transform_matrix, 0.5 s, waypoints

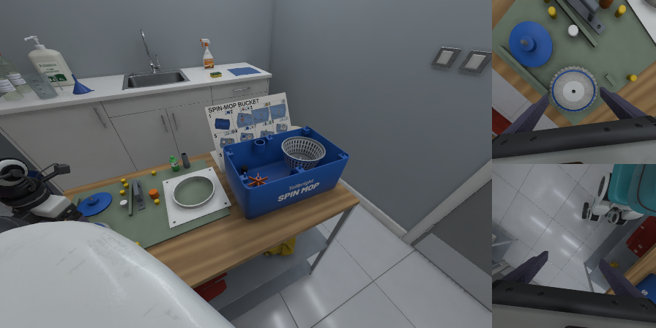R 301 -301 321, 0 0 -100, 0 100 0, 128. L 78 618 63, 1 0 -100, 43 -90 0, 128. Base. Head 34 40. Camera 140 48 569, 63 43 -65, 56 -83 0
right matrix: -1.000 0.000 -0.001 0.301 0.000 1.000 -0.002 -0.301 0.001 -0.002 -1.000 0.321; gripper: 0.128
left matrix: 0.904 0.428 0.005 0.078 0.428 -0.904 0.000 0.618 0.005 0.002 -1.000 0.063; gripper: 0.128
base: 0.000 0.000 0.000
head: 0.599 0.701

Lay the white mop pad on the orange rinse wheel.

right matrix: -1.000 0.000 0.001 0.301 0.000 1.000 0.002 -0.300 -0.001 0.002 -1.000 0.322
left matrix: 0.904 0.428 0.002 0.076 0.428 -0.904 0.002 0.619 0.003 -0.001 -1.000 0.062
